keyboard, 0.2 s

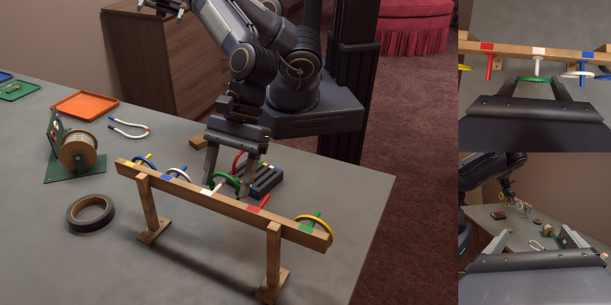R -231 307 1189, -2 11 -99, -93 -36 -2, 110. L -32 452 535, -28 85 -46, -85 0 52, 69. Camera 580, -3 58 82, 100 6 0

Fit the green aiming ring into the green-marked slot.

L> d12 r4 w22 e3 x10
